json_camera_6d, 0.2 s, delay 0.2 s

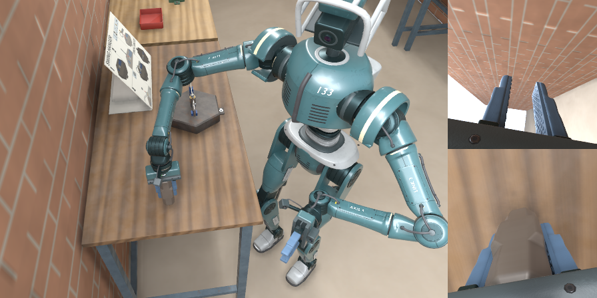R -199 153 1312, 4 77 63, -98 16 -13, 43. L 168 288 1018, -58 61 -54, 4 69 73, 26. Base. Camera 1138, 0 -67 -75
{"right": {"position": [-0.199, 0.153, 1.312], "rotation": [0.204, 0.616, -0.761, -0.978, 0.161, -0.132], "gripper": 0.043}, "left": {"position": [0.168, 0.288, 1.018], "rotation": [-0.814, -0.398, 0.423, 0.042, 0.687, 0.725], "gripper": 0.026}, "base": [0.000, 0.000, 0.000]}

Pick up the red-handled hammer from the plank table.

{"right": {"position": [-0.181, 0.115, 1.247], "rotation": [0.329, 0.610, -0.721, -0.944, 0.239, -0.228], "gripper": 0.033}, "left": {"position": [0.170, 0.287, 1.017], "rotation": [-0.815, -0.398, 0.421, 0.038, 0.688, 0.724], "gripper": 0.026}, "base": [0.000, 0.000, 0.000]}
